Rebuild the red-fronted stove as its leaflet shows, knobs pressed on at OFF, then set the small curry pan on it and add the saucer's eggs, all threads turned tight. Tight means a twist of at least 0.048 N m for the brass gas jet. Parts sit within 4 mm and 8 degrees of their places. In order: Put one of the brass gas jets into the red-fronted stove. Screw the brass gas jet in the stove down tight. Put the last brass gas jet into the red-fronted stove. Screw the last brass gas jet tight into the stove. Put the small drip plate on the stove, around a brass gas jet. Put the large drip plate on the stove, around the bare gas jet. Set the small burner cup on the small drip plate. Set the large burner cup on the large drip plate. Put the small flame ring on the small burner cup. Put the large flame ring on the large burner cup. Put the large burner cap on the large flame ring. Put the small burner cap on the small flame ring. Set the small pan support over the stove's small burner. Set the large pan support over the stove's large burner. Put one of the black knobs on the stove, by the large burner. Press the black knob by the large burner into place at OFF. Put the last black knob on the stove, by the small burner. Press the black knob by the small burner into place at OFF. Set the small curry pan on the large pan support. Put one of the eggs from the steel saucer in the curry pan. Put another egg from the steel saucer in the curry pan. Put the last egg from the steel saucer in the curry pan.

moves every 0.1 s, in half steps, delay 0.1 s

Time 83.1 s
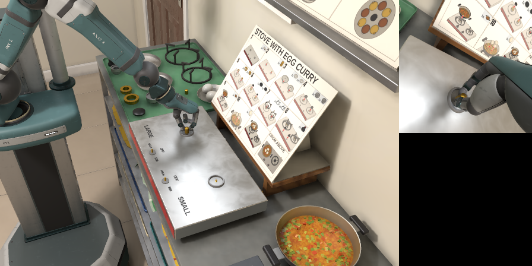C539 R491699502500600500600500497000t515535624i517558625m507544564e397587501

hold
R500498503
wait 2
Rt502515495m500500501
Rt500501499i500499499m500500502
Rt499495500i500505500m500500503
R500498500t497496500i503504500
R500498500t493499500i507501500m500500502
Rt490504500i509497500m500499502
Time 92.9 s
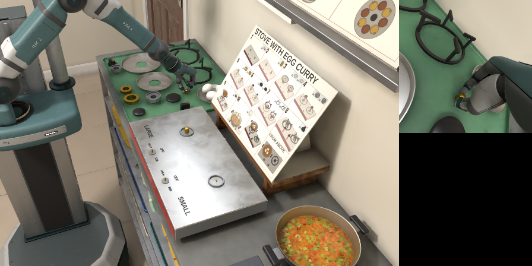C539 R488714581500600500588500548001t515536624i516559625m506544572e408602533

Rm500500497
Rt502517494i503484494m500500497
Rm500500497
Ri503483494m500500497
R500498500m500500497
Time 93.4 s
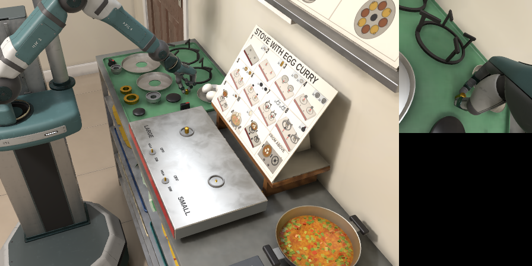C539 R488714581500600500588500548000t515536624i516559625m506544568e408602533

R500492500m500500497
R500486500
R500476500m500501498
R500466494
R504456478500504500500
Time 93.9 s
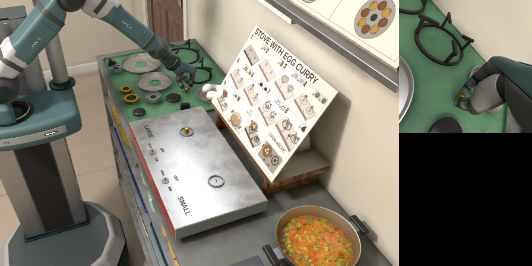C539 R489711581500600500588500548000t515536624i516559625m506544564e407601532

R507454454500508500500
R514452426500514500500
R517454405500518500500
R520458393500520500500
R520464391499520501500
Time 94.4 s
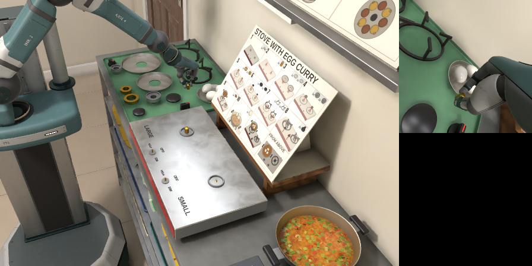C539 R491700568500600501592499540001t515536624i516559625m506545563e402594524

R522468386499520501500
R523472385500520500500
R522474384500522500500
R522476384500522500500
R522478384499522501500
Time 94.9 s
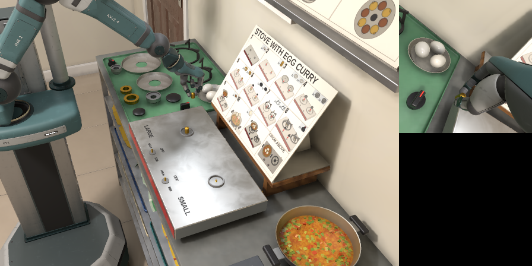C539 R495693543500600501597500525001t515536624i516559625m506545563e398588513

R522480384499520501500
R521482382499522499500t503518493m500500499
R521484382499522499500
R521488382500522500500
R522492381499522501500
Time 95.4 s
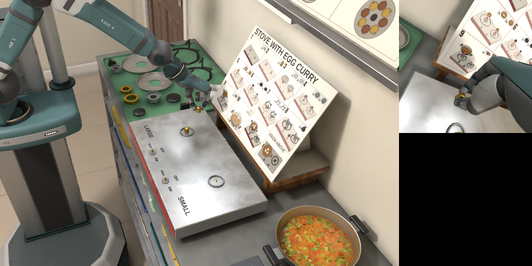C539 R501687512500600501600500503000t515536624i516559625m506545563e398587504

R521494379499520499500
R519496381499520499500
R519500381500520500500
R521504382500520500500
R521508382499520499500
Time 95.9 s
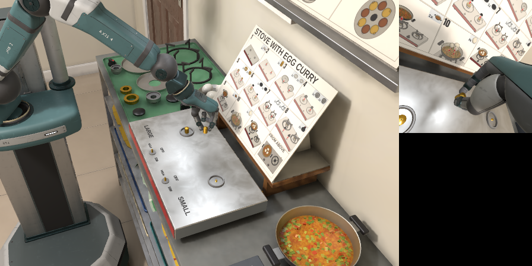C539 R506686483500600500599500485000t516537624i516559625m506545562e401590495

R519512384499518499500
R518520385500518500500
R517526393500516500500
R513530413499512499500
R509524438499508499500
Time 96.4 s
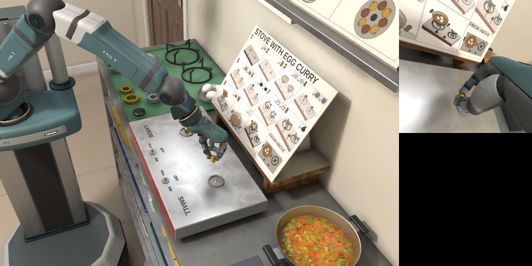C539 R512690455500600501595500469000t516537624i516559625m506545562e408597484

R503514468
hold
Rt503516494
R499498499
hold
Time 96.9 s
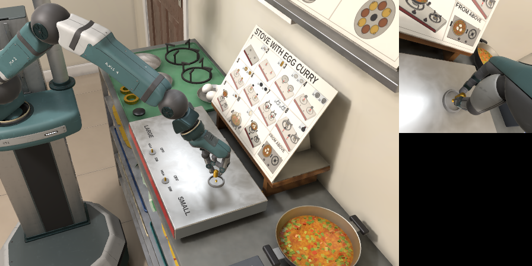C539 R513693447500600500594500465000t516537624i516559625m506545562e410601480

hold
R500504500
R501508499
R501512499
R501512499
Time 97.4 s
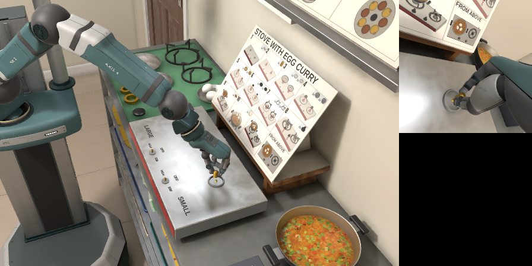C539 R513694446500600500594500465001t516536624i516559625m506545562e411601480

R500510500
R501510499
R501512499
R500512500
R500512500
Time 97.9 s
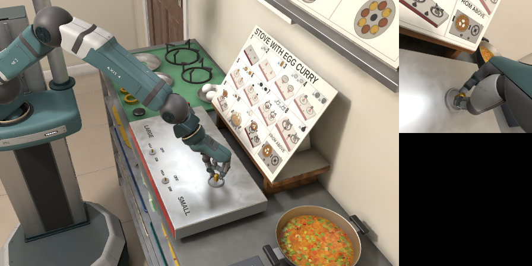C539 R513697446500600500594500465001t516536624i516559625m506545562e412603480

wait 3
Rt503527488i505474487m500500501
Rt504536481i507465480
Rt505537480i508465479
Rt505538480i508465479
Rt505537480
Rt501515495i502486495
Rt500501499i500499499m500500502
Rt500496500i500505500m500500503
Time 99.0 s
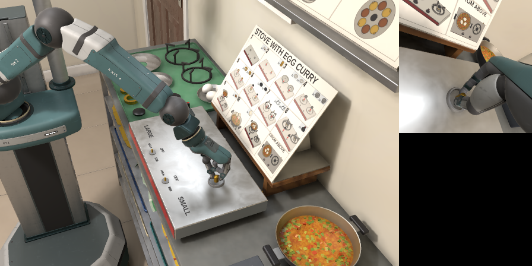C539 R514698446501600500594499465000t516536624i516558625m507545563e412603480

Rt498496500i503503500
Rt494499500i507501500m500500502
Rt490503500i509497500m500500502
Rt490505500i508496500
Rt496507499i503494499m500500502
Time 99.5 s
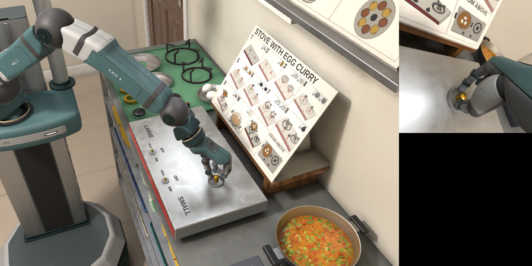C539 R513699446500600500594500465004t510533624i523561625m507545567e413603480

Rt505511498i498490497
Rt511515497i494485495
Rt514512498i495489497
Rt514512497m500500501
hold
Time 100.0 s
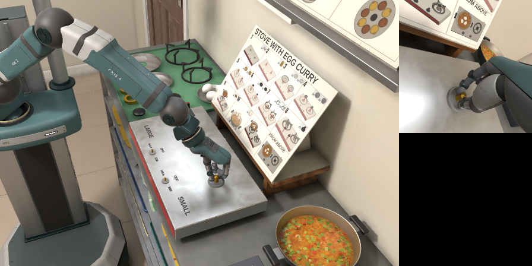C539 R513698446500600500594500465000t508537625i523555625m507545569e412603480

Rt511515495i497488495
Rt510516494i498486494
Rt509518493i498485493
R499502501
Rt508519493i499484493
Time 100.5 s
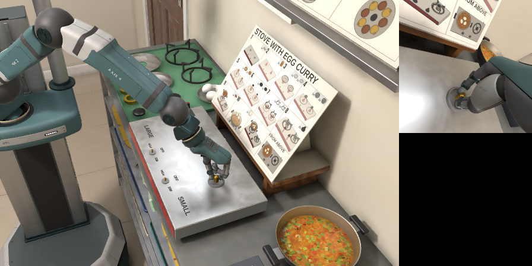C539 R513698446500600500594500465000t514536625i520557626m507545570e412603480

Rt507519492
Rt503501499i498500499
Rt502499499i498502499
Rt502497499i498504499
Rt500497500i500503500
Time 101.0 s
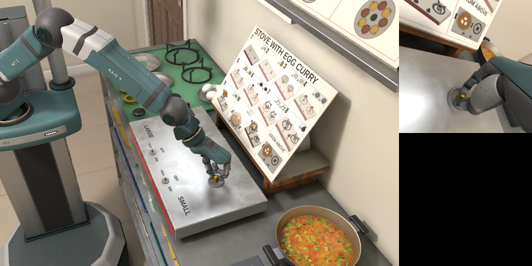C539 R513699446500600500594500465002t516535624i516560625m507545570e413603480

Rt495498500i504501500
Rt490501500i508498500
Rt489504500i510496500
Rt493506500i506495500
Rt501509499i500491498
